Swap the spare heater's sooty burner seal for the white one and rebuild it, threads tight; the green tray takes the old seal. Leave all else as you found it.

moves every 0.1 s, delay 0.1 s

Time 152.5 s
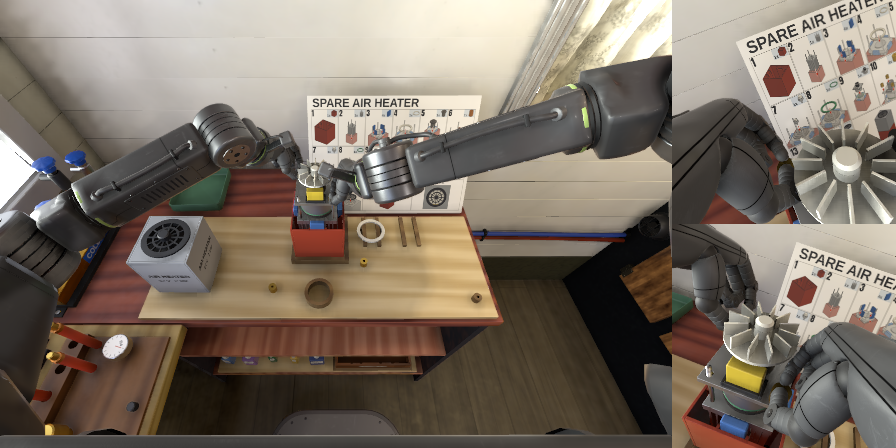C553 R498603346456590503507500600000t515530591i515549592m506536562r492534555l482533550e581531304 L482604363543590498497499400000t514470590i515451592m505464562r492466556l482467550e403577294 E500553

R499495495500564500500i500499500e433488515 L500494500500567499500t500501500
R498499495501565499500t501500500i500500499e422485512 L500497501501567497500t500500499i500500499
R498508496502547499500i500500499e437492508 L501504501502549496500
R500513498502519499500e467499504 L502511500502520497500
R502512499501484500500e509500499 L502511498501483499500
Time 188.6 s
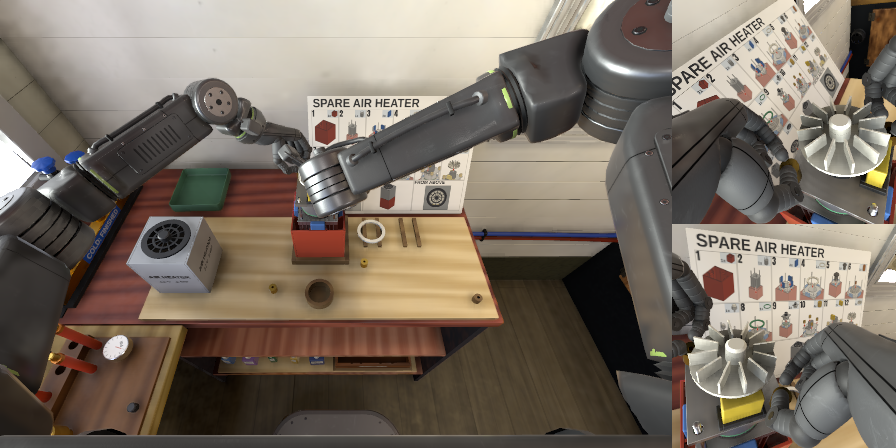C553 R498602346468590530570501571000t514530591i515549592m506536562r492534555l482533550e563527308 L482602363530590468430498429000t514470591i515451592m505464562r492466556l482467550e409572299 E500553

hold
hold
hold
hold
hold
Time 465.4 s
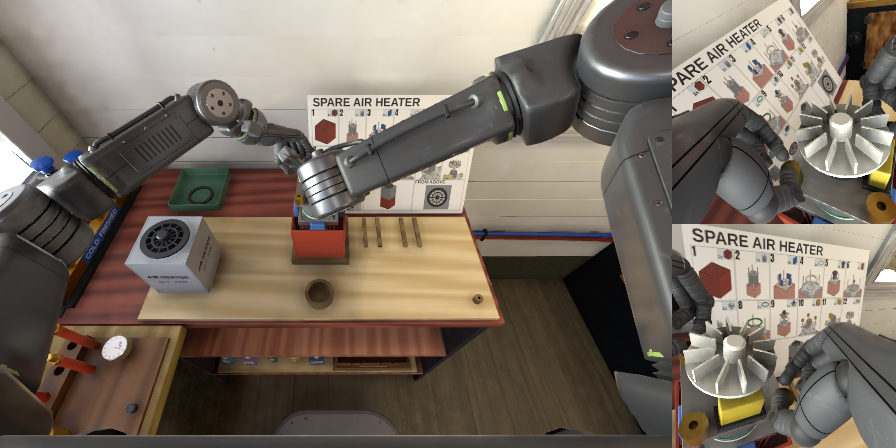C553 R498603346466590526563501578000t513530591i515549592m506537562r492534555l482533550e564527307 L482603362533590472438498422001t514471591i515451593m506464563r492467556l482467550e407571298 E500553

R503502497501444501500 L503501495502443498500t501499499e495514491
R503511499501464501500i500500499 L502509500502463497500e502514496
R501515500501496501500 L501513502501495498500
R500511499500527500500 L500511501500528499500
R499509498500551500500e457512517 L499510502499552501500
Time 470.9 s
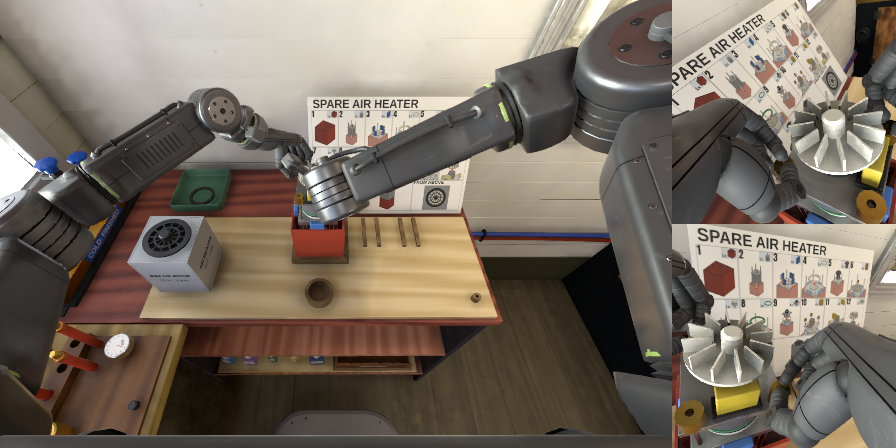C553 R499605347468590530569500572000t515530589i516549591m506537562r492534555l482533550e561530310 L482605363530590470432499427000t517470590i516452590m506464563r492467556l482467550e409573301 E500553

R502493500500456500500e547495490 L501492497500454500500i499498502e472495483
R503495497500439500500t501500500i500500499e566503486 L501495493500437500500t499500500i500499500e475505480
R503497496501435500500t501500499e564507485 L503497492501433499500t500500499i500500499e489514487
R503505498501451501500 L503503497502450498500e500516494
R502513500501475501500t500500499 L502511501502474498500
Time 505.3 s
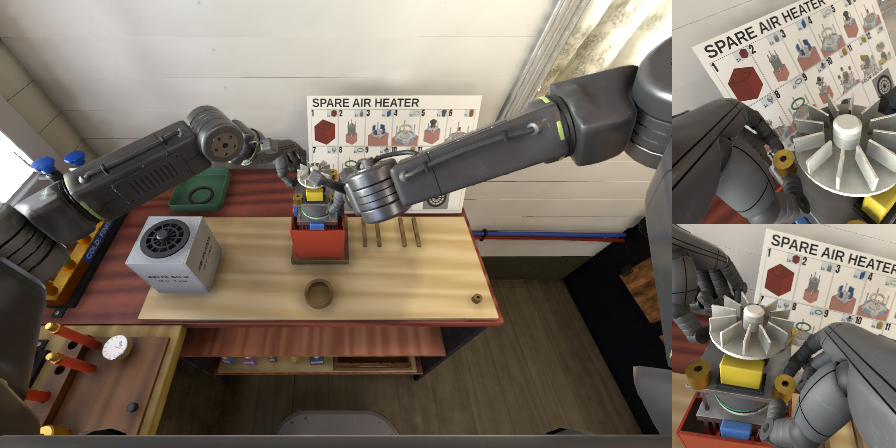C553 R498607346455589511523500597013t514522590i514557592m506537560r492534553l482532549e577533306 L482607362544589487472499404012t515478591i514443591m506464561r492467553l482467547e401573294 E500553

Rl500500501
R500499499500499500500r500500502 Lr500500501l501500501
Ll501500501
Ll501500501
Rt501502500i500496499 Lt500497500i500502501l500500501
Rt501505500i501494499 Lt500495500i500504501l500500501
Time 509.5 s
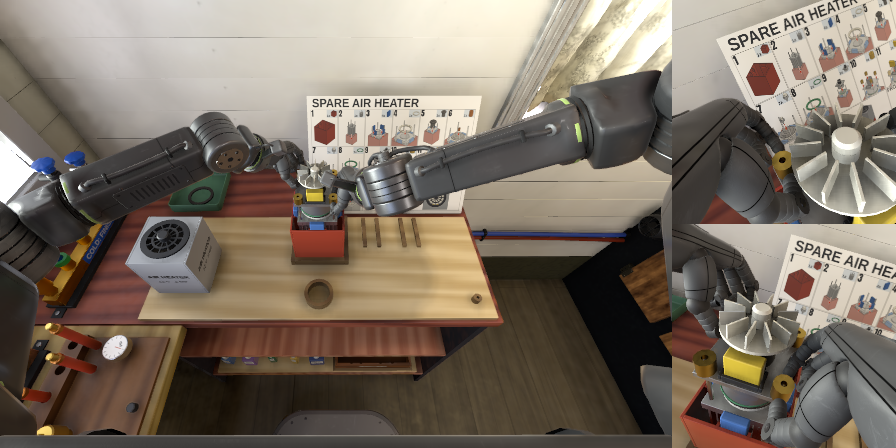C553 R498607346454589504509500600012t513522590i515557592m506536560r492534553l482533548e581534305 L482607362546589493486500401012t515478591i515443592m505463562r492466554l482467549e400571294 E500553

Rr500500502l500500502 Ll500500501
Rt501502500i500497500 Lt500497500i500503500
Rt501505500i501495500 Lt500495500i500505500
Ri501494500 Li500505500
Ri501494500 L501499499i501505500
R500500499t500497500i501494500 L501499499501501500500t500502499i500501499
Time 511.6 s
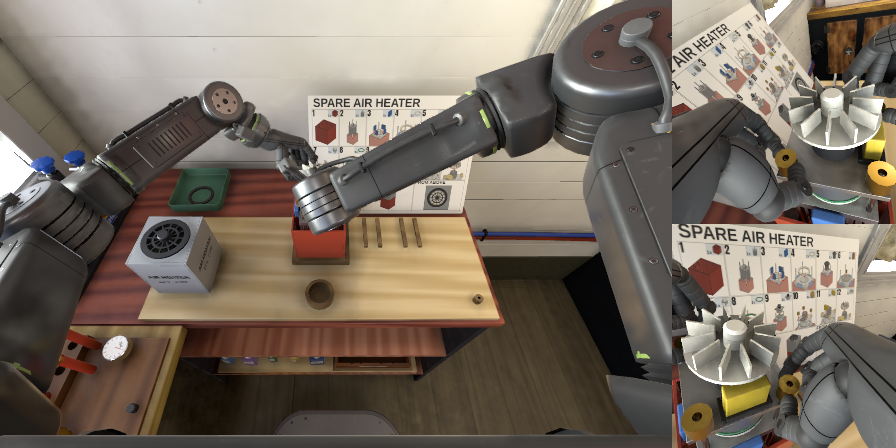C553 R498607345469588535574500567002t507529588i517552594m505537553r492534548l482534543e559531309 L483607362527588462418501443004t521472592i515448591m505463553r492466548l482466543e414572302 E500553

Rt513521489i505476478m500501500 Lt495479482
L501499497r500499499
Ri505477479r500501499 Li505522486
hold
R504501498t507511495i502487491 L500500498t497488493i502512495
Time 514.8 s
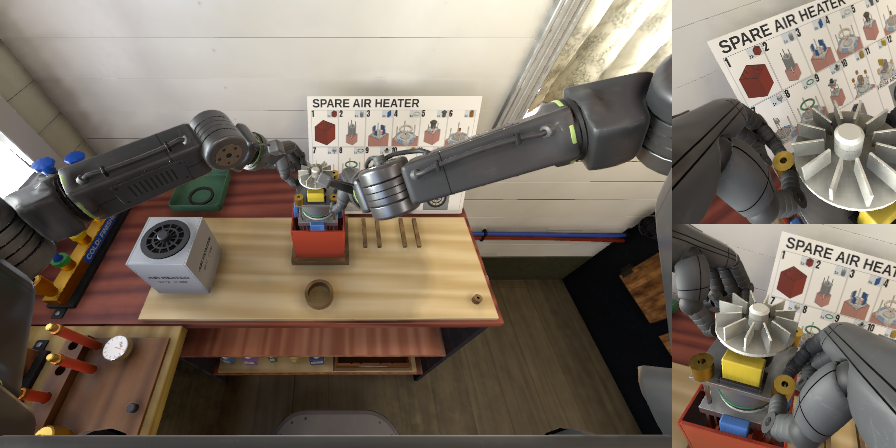C553 R498608345454589508517500599006t514526590i515551592m505537560r492534553l482533548e580534305 L483608362545588489478499402005t515474590i515449591m505464560r492466554l482467548e400570294 E500553

R501499497501524500500t504526483m500500497r500500498 L501499499500527500500t503475483i506524481m500500497r500500498l500500498
R501499498501527500500i506475479r500500498l500500498 L502499499500530500500i506524482r500500498
R501499498501529500500m500500497r500500498l500500498e472503509 L502499499500532500500t501475482m500500497r500500498l500500498
R502500498500529500500e467499508 L503499498500533499500r500500498
R502500498500529500500t508524484i506474477m500500498r500500498l500500498e463491506 L503499497500533499500
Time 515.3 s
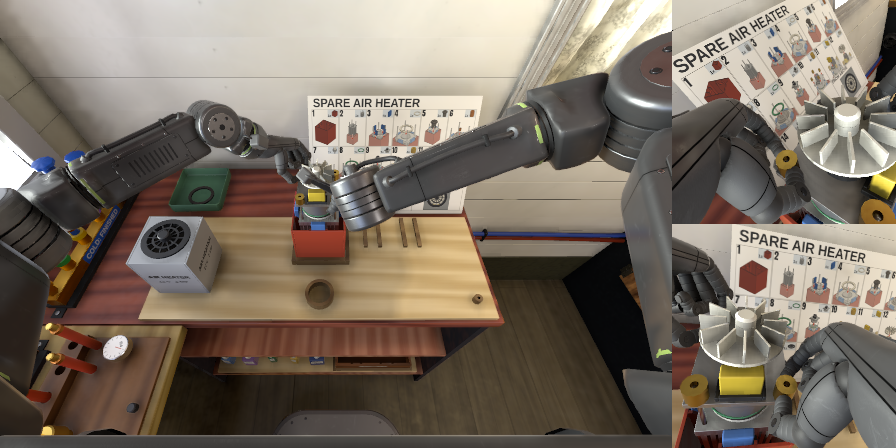C553 R499607345459588523549500587004t510527589i515552593m505537556r492534550l482533545e573535308 L483607362538589474444499417005t519474591i515449591m505464556r492466551l482467546e404570297 E500553

R502500498500527500500m500500498r500501498 L503499497500531499500t498475481m500500498r500500498l500499498
R502500498500525500500e465491503 L503499496500528500500
R503500498500519500500e471491501 L503499496500521500500
Rt512523487m500501499r500501499l500501499 L502499496500513500500t496477481i505523484m500499499r500499499l500499499
hold
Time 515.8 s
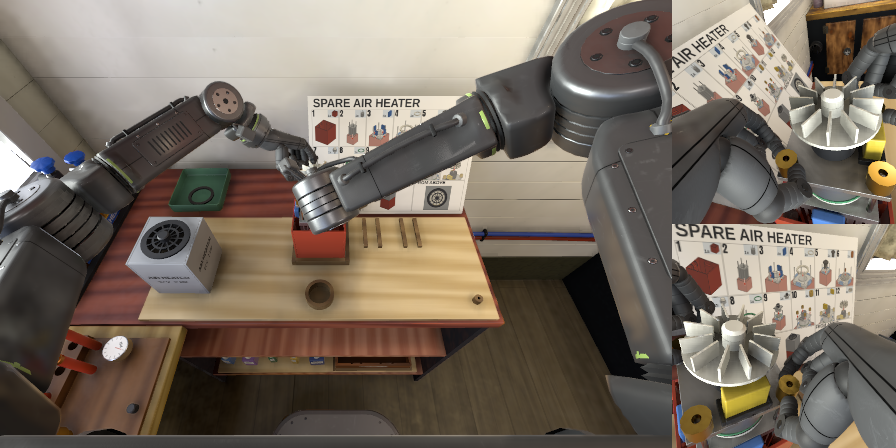C553 R498607345469588534574501567003t507529588i516552593m505537554r492535548l482533544e560532309 L483607362527588462418501443004t521473592i515449591m505464554r492466549l482466543e414571302 E500553

L501499497500503501500t495479482i505522485m500499499
Lt495479483m500499499r499499499
R504500498501501500500t513522488i505476478r499501499l500501500 Li504521486
Lt494480484
L500499497i504520487r500499499
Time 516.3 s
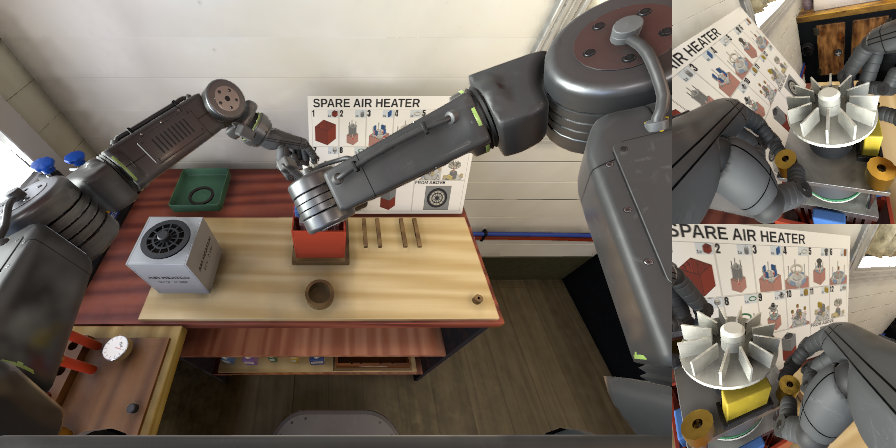C553 R499607346470588536576500565003t507529588i516551594m505538553r492536547l482535543e558531309 L483607362526588461416501446004t521472592i515449591m505462553r491465547l482465543e415571303 E500553

Rt514522488
Rt511517492i503479483 Lt497484490i503516491
R503500498t504506498i500492496 Lt498494497i501506498
R503500498500500500500t500499500i500501500 L500499498499500501500t500501500i500500501r500501500
R503500498500498500500i500502500 L500499498499498501500i500499500
R503500498500495500500t500498500i500503500 L500500498500495501500t501502500i500498500
R502499499500486500500t499497500i500503500e512497498 L500499498500484501500t501502499i500498499
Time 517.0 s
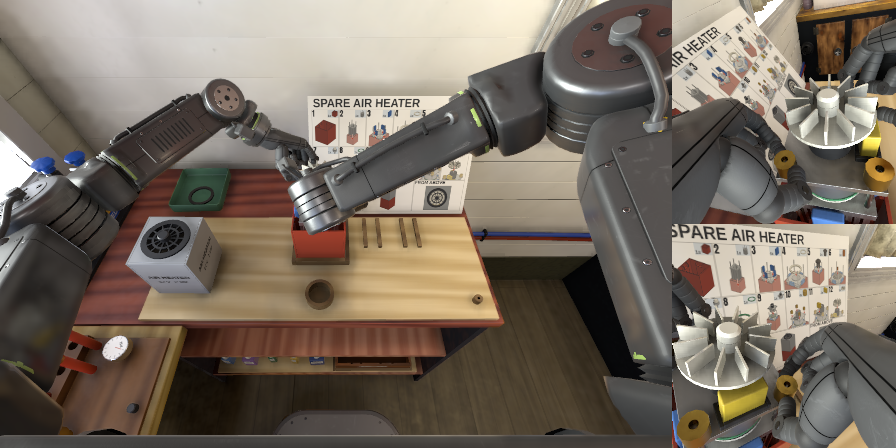C553 R499607346470588536576500565005t507527588i516552594m505538553r491536547l482535543e558531309 L483607362525588460416500446007t520474592i515448592m505462553r492465547l482465543e415571303 E500553

R501499500500475500500t500494501i500506499m500500501r500499501l500499501 L500500498500472501500t499507499i499494499m500500501r500500501l500500501
R501500500499462500500t504495501i499504498m500499504l500500502e543501493 L499500498500458501500t496505499i499495500m500501505r500500503
R501500500500454500500t505498501i498502498m500498506r500498505l500499503e560514491 L499500497500449500500t495502499i500498500m500502506r500502504l500502504
R502499500500452500500t505500501m500499506r500499504l501498505 L500498496501447499500t496499500m500501506r500501505l501503504
R503498500501455501500t504501501i499499500m500500505 L502497496501451498500t497499500m500500505l501502504
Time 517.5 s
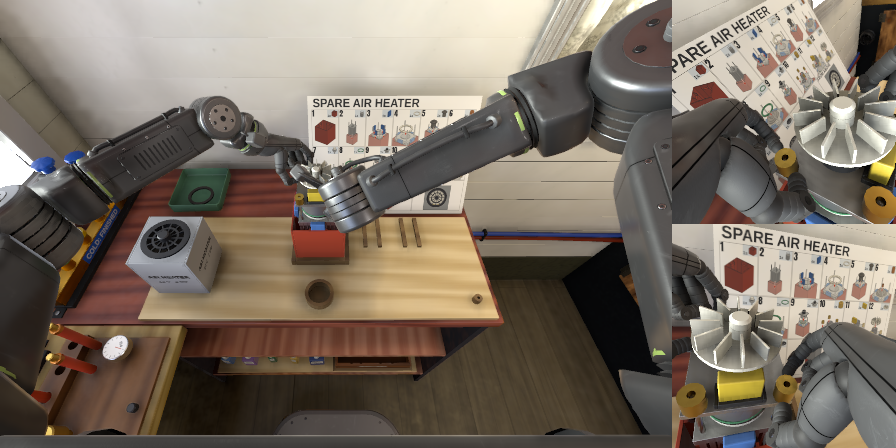C553 R498608346459589522548501588013t510521589i515558592m505537556r491535548l481535545e569531308 L482608362536589473444498417014t518480591i514442591m505463557r492465549l481465544e405570298 E500553

R502498500501468501500m500500504r500501503l500500502 L503497497501466497500t498499500r500500503l501500503
Rr500501503l500500501 L501498499501481498500
Rm500500501l500500501 Lm500500501r500500502l500500501
Lm500500501r500500502l500500501
Rr500499501l501500501 L500499499l500500501
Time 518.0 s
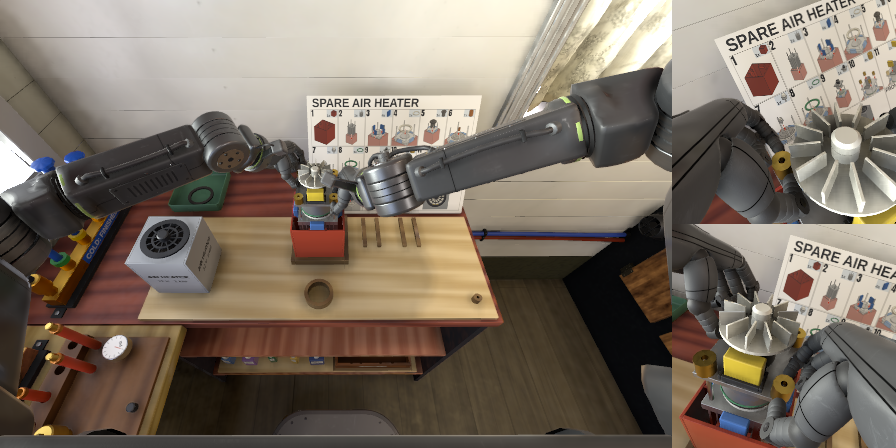C553 R498607346454588505509500600012t514522590i514557592m505536562r491535554l482533549e581533305 L483607363546588493486500401012t515478591i515443591m505463562r492466554l482467549e400568295 E500553

hold
hold
R501500498t501504500i501495500r500499501 Lt500495500i500504501
hold
Rt501504500i501494500 Li500505501
Rt500501500i500494500 Lt500502500i501505500
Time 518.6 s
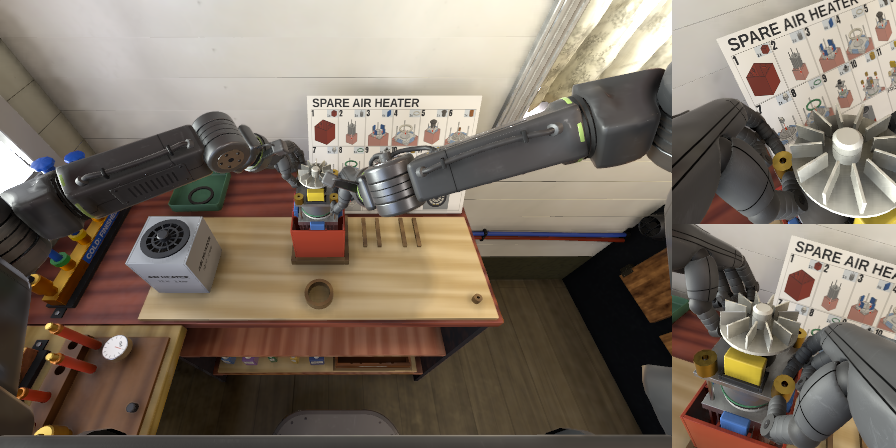C553 R498607346453588504509500600007t514525590i515553592m505536562r491534556l482533550e582533305 L483607362546588493486500401008t514475591i515446592m505463562r492466556l482467550e400568295 E500553

R501499499500501500500t500503498i500494497r500500499 L501500499500501500500i501506499
R501499499500503500500t502514493i503485490m500500498r500500498l500500499 L501500499500503500500t500497498i501506497
R500499498500509500500t503524485i505478481m500500497r500500497l500500498 L501499499500510500500t502484492i503515490m500500498r500500498l500500498e501495502
R501499497500516500500t504526483i506477480 L501499498501518500500t503475484i505522482m500500497
R501499497500523500500t505528481i507475478m500500497r500500497l501500498 L501499498500526500500t504474483i506523480r500500497l501500498
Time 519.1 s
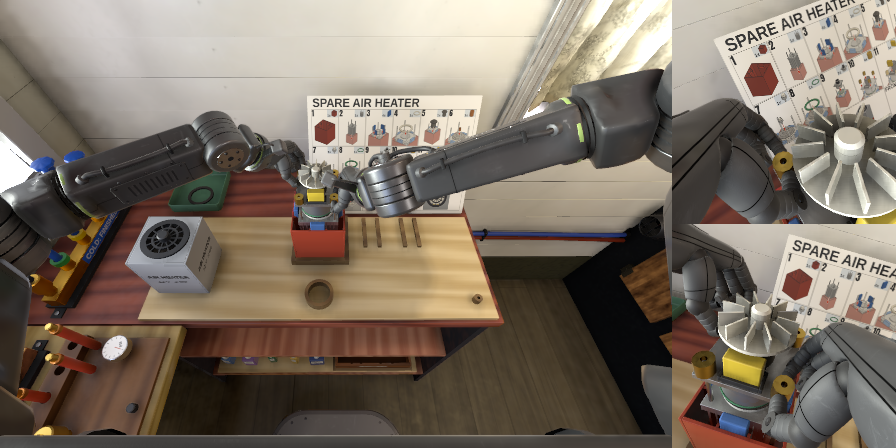C553 R499607345453588506512500599005t514526590i515551592m505536560r492533554l482533549e581533304 L483607362546588491483499401006t515475590i515450592m505463562r492466555l482467550e400568294 E500553

R501499498500528500500i506474478m500500497l501501498 L501499499500531500500t503473481i506525479m500500497l501499498
R501500498500530500500i506474477r500500498e472505510 L502499498500533500500m500500497r500500498
R502500498500531500500t507526482i507473476m500500497r500500498l500500498 L502499498500534500500t501473480r500500498l500500498
R502500498500531500500e466501509 L503498497500535499500m500500497r500500498l500500498
R502500498500531500500t509525484i506473476m500500498r500500498l500500498e461494507 L503498497500534499500t499475480i506525480r500500498
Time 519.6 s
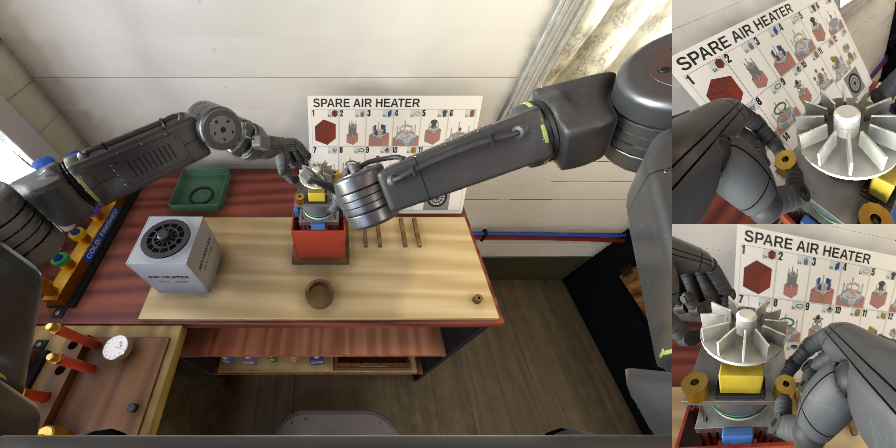C553 R499607345458588521546500589004t510528589i516552594m505536556r492533551l482534546e573535308 L483607362539589475446499416005t519473592i515449592m505463557r492466552l482466546e404568297 E500553

R503501498501528499500e461490505 L503499497500531499500
R503501497501525499500t511523486i505474476m500501498r500501498e462486502 L503499497500527500500t497477482i506525482m500500498r500500498l500500498
R503501497501517499500e472488500 L502499496499519500500
Lm500499498r500499498l500499498
R504500498500504500500t513522488i505474477r500501499l500501499 Lt496478482i506524483
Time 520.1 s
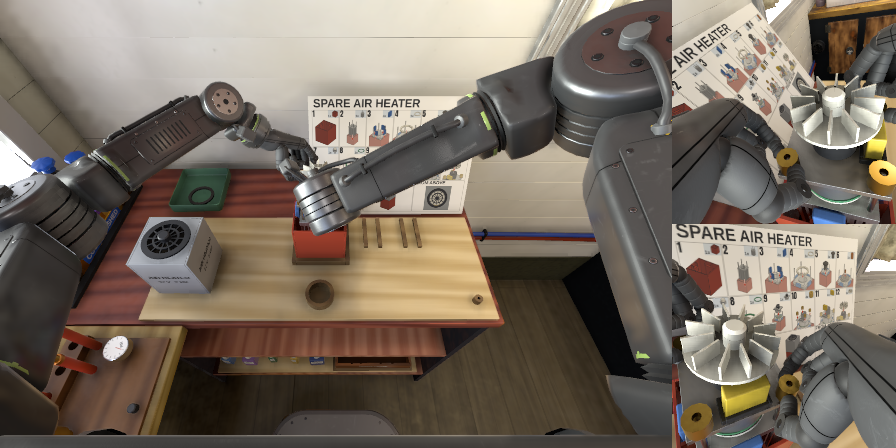C553 R499607345469588535574500567003t507529588i517552594m505537553r492534548l482534544e559531309 L483607362527588462418500443004t520473592i515448592m505463554r492466549l482466544e414570302 E500553

hold
L502500496500501501500t495479483i505524484r499499499l500499500
Ri505475477r500501499
Rt514522488 L501500497i505523484
Rt507512495i501485490 Lt497488493i503513494
R503500499t499500500i501500500r500499500 L500500498t501500500i500501500r501500500
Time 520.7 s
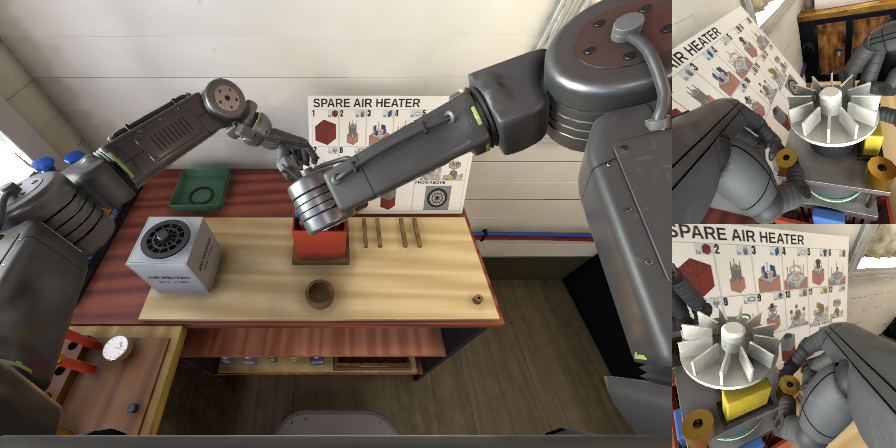C553 R499607345470588536576500565003t508528589i516551594m505537553r492535547l482535543e558530309 L483607362526588461416500446005t520473592i515448592m505462553r491465547l482465543e415569303 E500553

R502500499500499500500t499499499i500501500 L500500498500500501500t500501500i499499500
R502500499500498500500t498499499i499502500 L500499499500498500500t501502500i497498500
R502500499500492500500t498498500i499503500 L500499499500491500500t500502500i499498500
R501500500500483500500t499497500i499503500 L500499499500481500500t500503500i499497500l500501500
R501499500500473500500t501494501i498506499m500499503r500500503l500499503 L500499498500469501500t498506500i499495500m500501503r500501503l500502502
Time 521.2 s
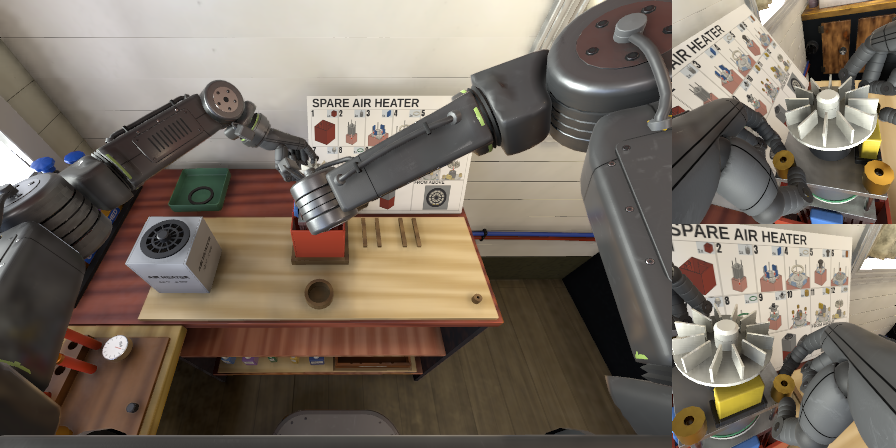C553 R499607346469589534573500568007t507526588i517554594m505537553r492534547l482535543e558530310 L482607362527588462419500442009t520475592i515446592m505462553r492465547l482465543e413570303 E500553

R501499500500463501500t504496501i498503498m500500505r500499503e545505494 L499500497500458501500t496504499i499498500m500501506l500501503
R502499499500458501500t506498502m500500506r500499506l501498503e555515492 L500499496500453500500t496501499m500502506r500502504l501502504
R502499499500458501500m500500505l500499503 L501498496501454499500t497499499m500500505r499501505l500500502
R503499500501467501500t503500501m500500504l500500503 L502497497501464498500t498499499m500500504l501502503
R502499500501479501500t502500500m500500503r500500502 L502498498501478498500
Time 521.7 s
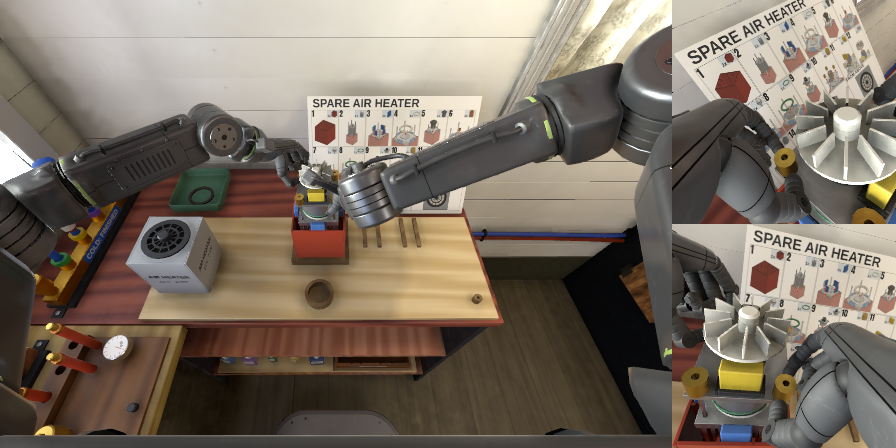C553 R498608346456589514532500595013t512522590i515557592m505537560r492533553l482533547e574533307 L482608362542589482463499407012t516479591i514443592m505464560r492467553l482467547e402566297 E500553

Ri499499500l500500501 Ll501501502
Rr500501502l501499502 L500499499500496499500r500499501
R500499499500499500500
Ll500499501
hold
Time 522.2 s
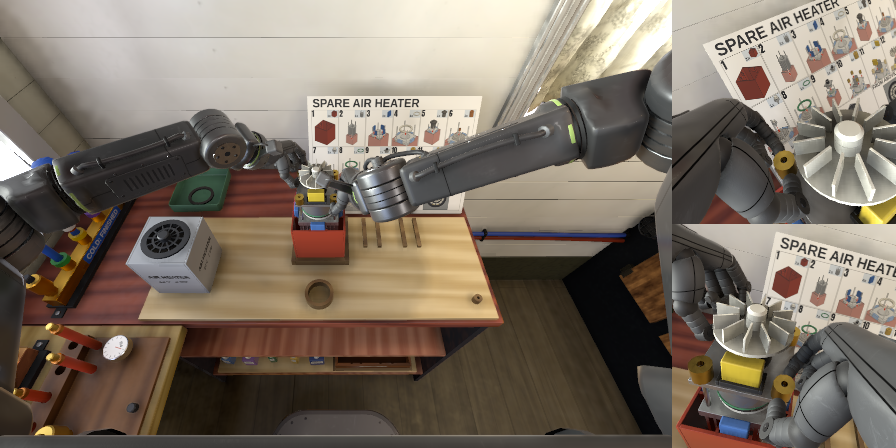C553 R499607346454588509519500598012t514522590i514557592m505537562r492534555l482532550e580534305 L483607362545588489476500403012t515478590i514443592m505464562r491466555l483468549e400565295 E500553

Rt500503500i500497499 Lt500497500i501504499
Rt501505500i501494500 Lt500495500i501506499
hold
Ri500495500 Li500505500
Rt500503498i501495497 Lt500498498i501504498
R500500499500501500500t501514492i503485490m500500498r500500498l500500498 L501500499500501500500t501487493i503514492m500500498r500500498l500500499
R500500499500502500500t503523485i505478482m500500497 L501500499500503500500t503477486i505521483m500500497l500500498
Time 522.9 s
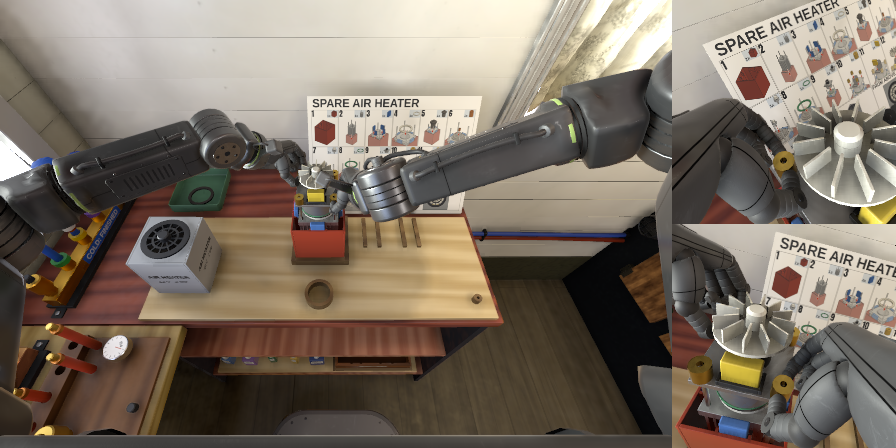C553 R499607346454588509519500598006t514525591i515552592m506537562r492534556l483532550e580533305 L483607362545588489476500403006t515475590i515449592m505464562r491466555l482467550e400565295 E500553

R500499498500508500500t504526483i506476481r500500497 L501499499500509500500t504475484i506523481r500500497
R500499498500514500500t504527482i505475480m500500497l501500498 L501499499500516500500t504474483i506525480m500500497l501500498
R500499498500521500500r500500498 L501499499500522500500m500500497r500500498l501499498
R501500498500524500500i506474478m500500497r499500498l501500498 L502499499500527500500t503474482r500500498
R501500498500526500500r499500498l500500498 L503499499500529500500t502474481m500500497r500500498l500500498
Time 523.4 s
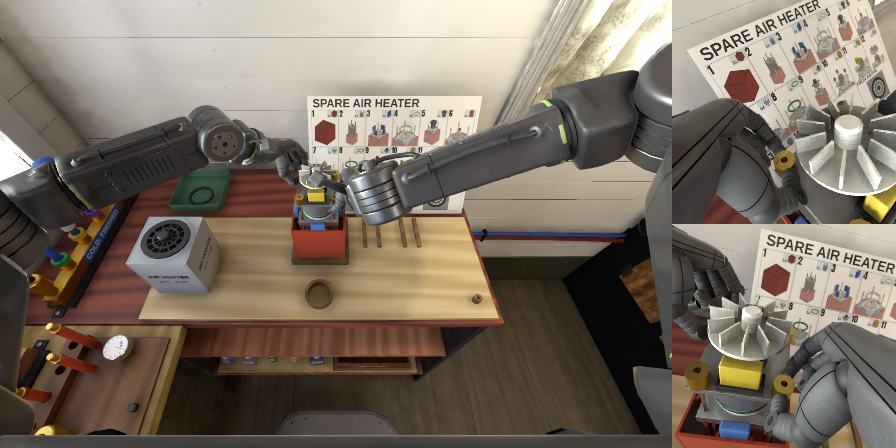C553 R499607346455588514531500595005t513527590i515552592m506537558r492534552l483532547e577534307 L483608362543588482463499407005t516473591i515449591m505464558r492466552l483467547e401566296 E500553

R501500498500527500500e471503508 L503499498500530500500
R501500498500527500500m500500498r500500498l500500498e465494507 L503499498501530499500t500474480m500500498r500500498l500500498e522506514
R501500498501527499500e463490505 L504499497500530499500
R501500499501524499500e465491504 L504499496500528500500t499475480i506525481m500499498r500499498l500499498
R502500499500521499500t509524484i506473477m500501498r500501498l500501499e467488501 L504499496500524500500
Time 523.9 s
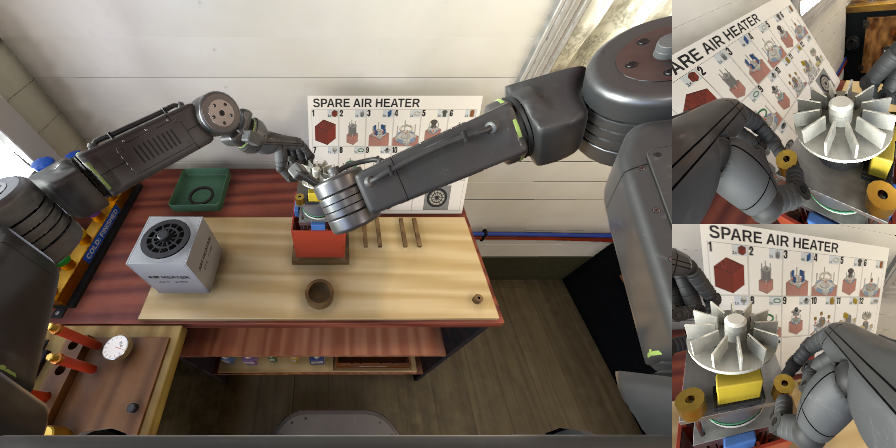C553 R499607345463588529563501578004t510528589i516552593m506537555r492534550l482533545e566534309 L483607362533588467430500429004t519473592i515449591m505464554r492466549l482466544e408568300 E500553

R502500499500515500500 L503499495500517500500t498476481i506524482r500499498
Lt498477481l500499499
Lt497477482i505524483r500499499
hold
hold
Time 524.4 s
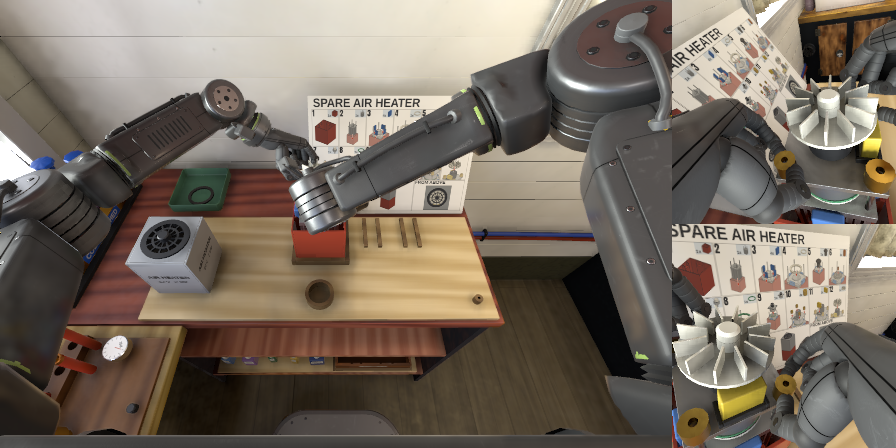C553 R499607345470588535576500565004t510529589i516552593m506538553r492535548l482533544e558530309 L483607362527588461416501446004t520472591i515448591m505463553r492465547l482465543e414569303 E500553

Rt508519489i504478483r500501499l500501500 L501499498t498482489i504519488
R502500500500500500500t503507497i501491495 L500500498499500502500t498493497i501507497
R502500500500499500500t500499500i500501500r500499500l500499500 L500500498499498502500t500501500i500499500
R502500500500495500500t500499500i500502500r500499500l500499500 L500500498500495502500
R502500500500486500500t500498500i500503500 L500500499500484501500t501502499i500498500
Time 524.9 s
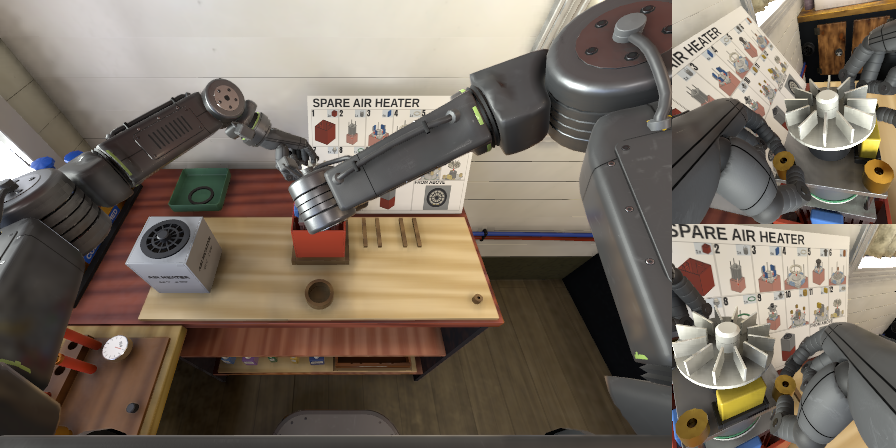C553 R499607346470588535576500565005t509528589i516553593m506538553r492535548l482534544e558530310 L483607362526588461416500445006t519474592i515448592m505463553r492464547l482465542e414568303 E500553

R502500501500475500500t500497500i500503500e524495496 L499500499500472501500t501502500i500498500
R502500501500463500500t500495501i500504500e543502494 L498500499500458501500t499506500i499495500m500500501r500501501l500501501
R502500500500454500500t500496500e560514491 L499499497500449500500t496504500m500501505l501502502
R502500499500451501500t500497500 L501498496501447499500t496502499i500498500m500502506r500501505l500501503
R503499499501455501500t501499500i499501499m500499502r500500502l501500501 L503497495501451498500t496500499m500501506r500501504l500501503
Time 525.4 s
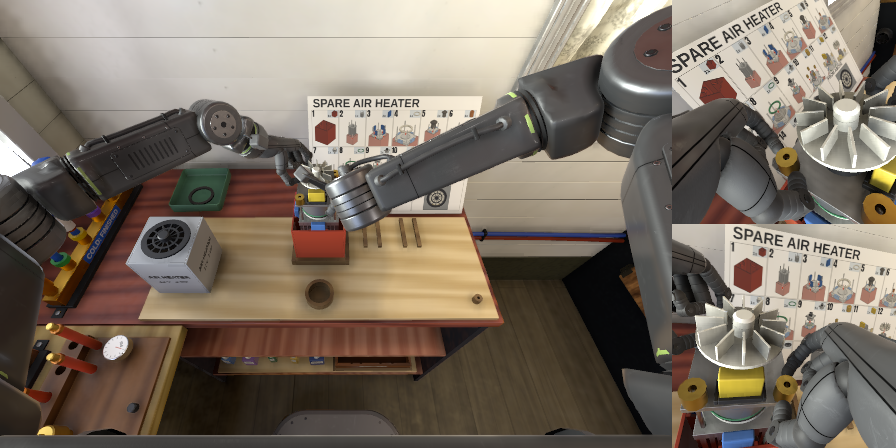C553 R499608346458589519542501591013t509522589i516558593m506538553r492534548l482533544e569531308 L482608363538589477451498413013t518479591i514443592m505463556r492465548l482466544e404566298 E500553

R502498499501468501500t503500501i499500499m500500505r500499503l501500503 L503497497501466497500i500501500m500500505l500501505
Rt504500501i499499499m500500505r500500506l501499503 L501497499r500500502
R500499499m500500505r500500505l500500504 Lr500500502
Rt502500501m500499504l500500503
Rm500499504 L500499499500499500500r500500502l500500501
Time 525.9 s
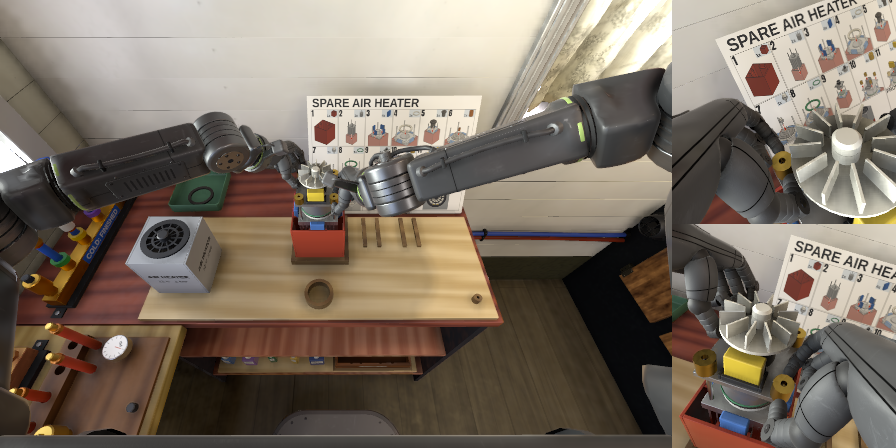C553 R499607346454588504509500600013t513522590i515557592m506537559r492534553l482533548e582533305 L483607363546588493486500401012t515478591i514443592m505464562r492466553l482468549e399563296 E500553

Rr500500502l500500502
Rt501500500 Lr500500502
hold
Rt501505500i500495500 Lt500495500i501505500m500500501
hold
Ri500495500 L501500499500501500500i501505500
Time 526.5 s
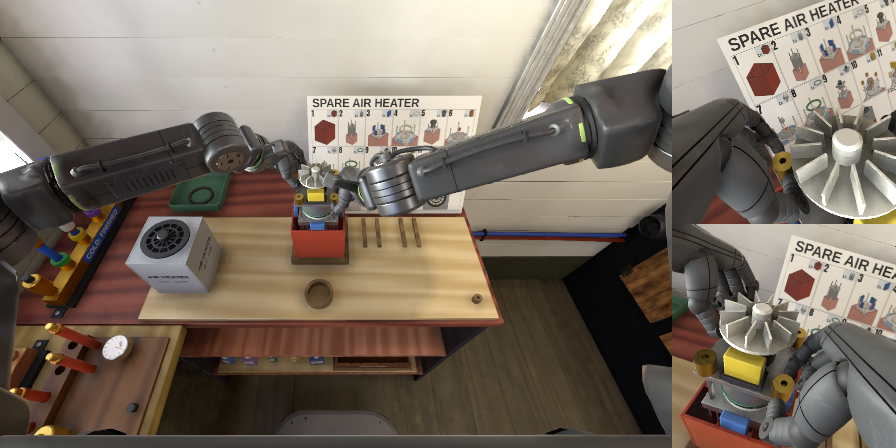C553 R499607346453588504509500600011t514522591i515556592m506537562r492534556l482533550e582533304 L483607363546588494487500401011t515478591i514444592m505464562r492466555l482468550e399563296 E500553

R500500499500501500500i501495500 Lt499502500i500505500
Rt500502498i501495497 Lt500497498i500505498m500499499
Rt501513493i503486491m500500498r500500498l500500498 L500499499500501500500t502486492i503514491m500500498r500500498l501499498
R500499498500505500500t503522486i505479484m500500497l501500498 L500500498500506500500t503477487i505520485m500500497
R501499498500513500500t503524484i505478482r500500497 L500499498500514500500t503481491i504516489m500500497r500500497
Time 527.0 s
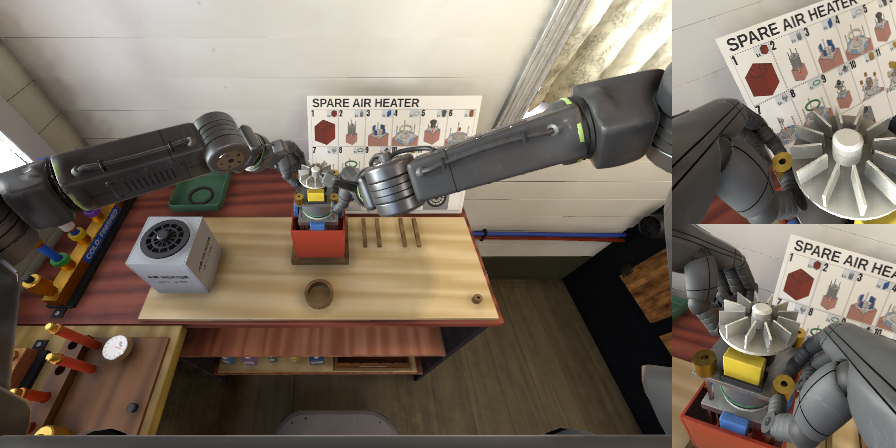C553 R499607346453588504510500600006t514526590i515551591m506537562r492534555l482533550e582533304 L483607363546588493486499401007t514475590i515449592m505463562r492466555l482467549e399563296 E500553

R501499498500521500500t504526483i506476481m500500497l501501498 L500499499500522501500t503479489i505519487m500500497l500500498
R501499498500526500500m500500497r500500498e478505509 L501499499500529500500t503478487i505521486m500500497r500500498
R501499498500529500500r500500498l500500498 L501499499501532500500t502476484i506523483r500500498l500500498
R501500498500531500500i506474479m500500497r500500498l500500498 L502499499500534500500t502474482i506524481m500500497r500500498l500500498
R502500498501531500500e468503509 L502499499500534500500r500500498
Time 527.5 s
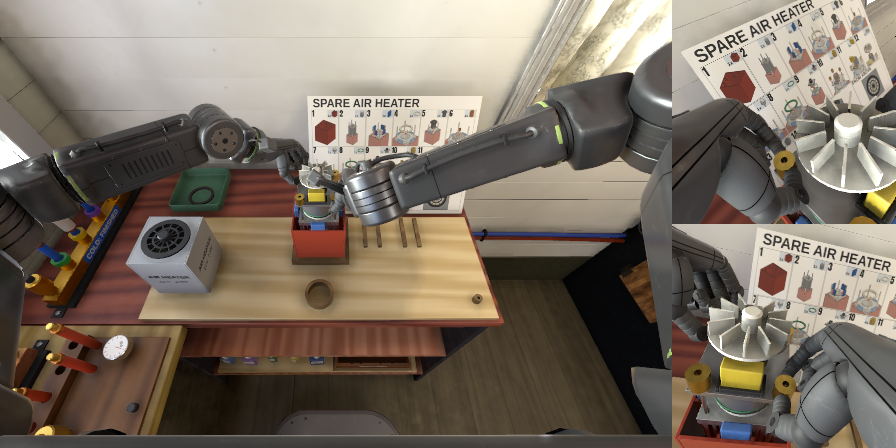C553 R499607345456588516535500594005t511527590i515552593m506537557r492534552l483534547e577535307 L483608362542589480458499409005t518474591i515449592m506464557r492466552l482467546e402563297 E500553

R502501498501531500500t509524484i506474477m500500498r500500498l500500498e463497508 L503499498500534499500t499475481m500500497r500500498l500499498
R503501498500529500500e461491505 L503499498500532499500r500500498
R503500498500527499500m500501498r500500498l500501498e461487503 L503499497500530499500
R503500498500521499500e468488501 L503499496500523499500t497477481i506524483m500499499r500499498l500499499
L503499496500515500500
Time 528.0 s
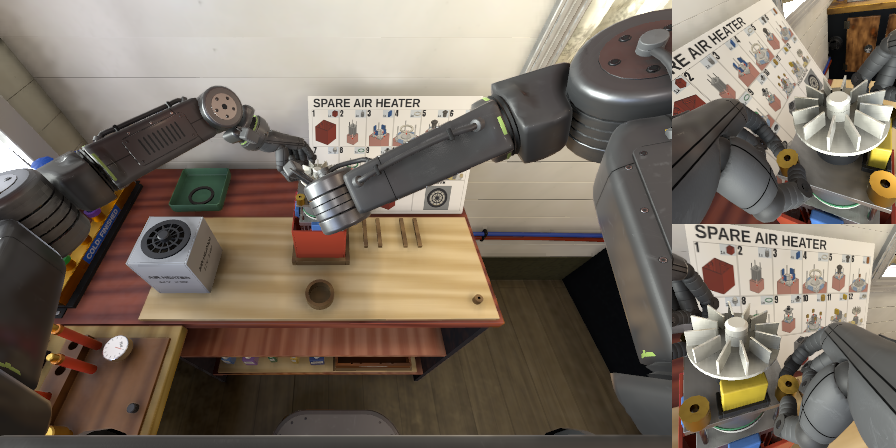C553 R499607345466588532569501573003t507529588i516552593m506537554r492534549l482534544e563533309 L483608362530589464423500436004t521472592i515449591m506464554r492466549l482466544e411567302 E500553

Rt514523487r499501499l500501499 Lt495478482i505523484
hold
L501499496t494479483i505522485r499499499
hold
Rt510518491i503479483r500501499 Lt498484490i504517490
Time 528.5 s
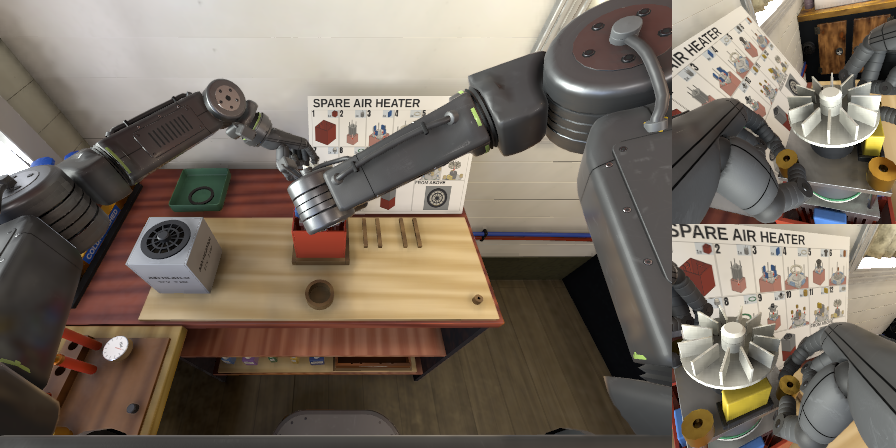C553 R499607345470589535576500565003t508528589i516551593m506538553r491535547l482535543e558531309 L483607362525589461416500446004t522473592i515449591m506463553r491464547l482465543e414567303 E500553

Rt504506498i500492496r500501500 Lt498494497i501507498r501500500
Rt500499500i500501500r500499500 L500499497t500501500i500500501
R503500499500499500500t500499500i500502500r500499501 L501499497499499500500i500499500
R503500499500496500500t499498500i500503500 L501499498499495500500t500502499i500498499r500501500
R502500499500487501500t499498500i500503500e512497498 L501499498500485500500t500502499i500498499
R501500500500476501500t500495501i500506499m500500501r500500501l500499501 L499500498500473501500t499507500i499495500m500500501r500501501l500501501
R501500500500464501500t503495501i499504499m500499505r500500502l501498502e542502494 L499500498500460501500t496504499m500501505r500501503l500500502
